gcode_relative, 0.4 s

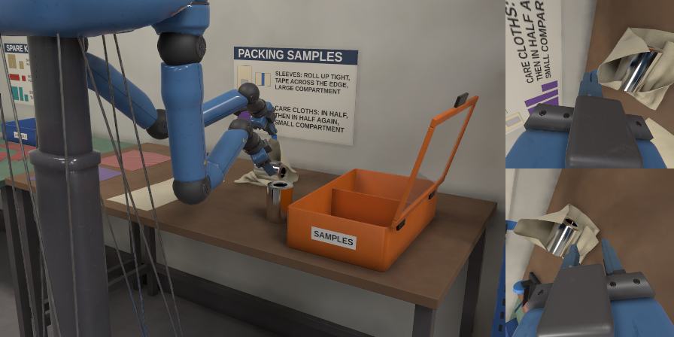R 568 -168 96, 72 -3 -69, -50 -71 -50, 44. L 720 -87 185, 71 0 -70, -70 0 -71, 2. Base. Camera -880 -1057 560, 80 53 -27, 55 -83 0

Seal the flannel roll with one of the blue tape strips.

T1 G91 G1 X2.1 Y24.6 Z-9.7 A9.8 B1.6 C-9.1 S40.1
T2 G91 G1 X0.0 Y0.0 Z0.0 A0.0 B0.0 C0.0 S0.3
